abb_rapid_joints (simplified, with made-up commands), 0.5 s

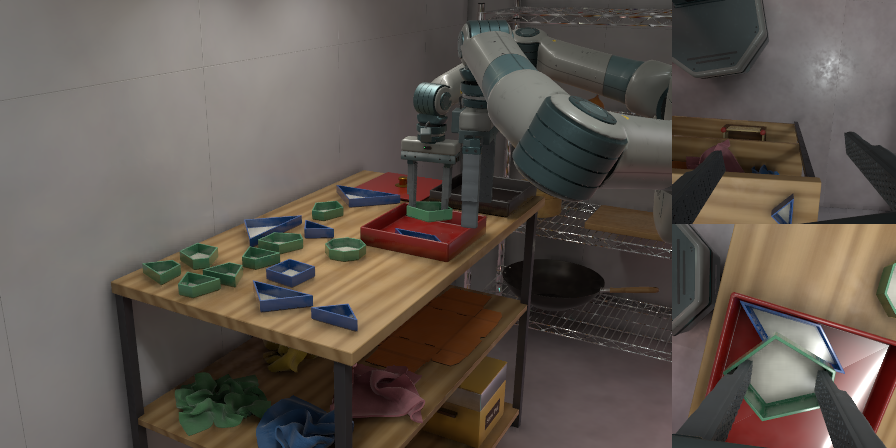R joints 104 33 -111 101 -81 74 -21, 611 -165 98, 1 1 -100, 100 -7 1, 67. L joints 112 64 -85 130 -67 102 -111, 419 320 268, 0 0 -100, 0 100 0, 128. Torso joints 627. Base. Camera 234 1479 637, 33 -89 -33, -94 -34 -1
T_ROB_R: MoveAbsJ [103.7,33.4,-110.6,101.4,-81.5,74.4,-21.3], v10, fine, tool0;
T_ROB_R: g_MoveTo 67.2;
T_ROB_L: MoveAbsJ [111.7,64.5,-84.9,130.1,-66.6,102.3,-111.3], v10, fine, tool0;
T_ROB_L: g_MoveTo 128.0;
Set_torso [626.5];
Set_base [0.0,0.0,0.0];

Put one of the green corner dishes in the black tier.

T_ROB_R: MoveAbsJ [107.6,50.8,-115.1,110.5,-83.4,75.4,-5.2], v300, fine, tool0;
T_ROB_R: g_MoveTo 74.8;
T_ROB_L: MoveAbsJ [111.6,64.4,-85.0,130.1,-66.7,102.3,-111.3], v10, fine, tool0;
